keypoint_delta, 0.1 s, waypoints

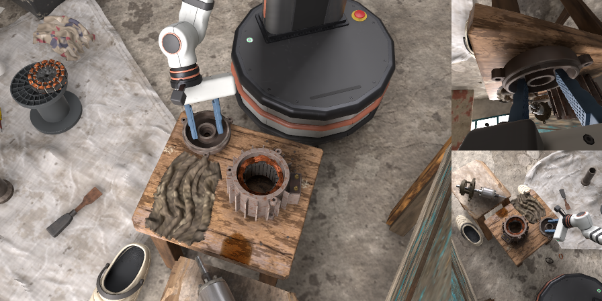R -89 883 533, 14 79 -60, 97 0 23, 47. Camera 1314, -2 88 48, 100 3 0

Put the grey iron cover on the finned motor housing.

R500500499526500506473499493
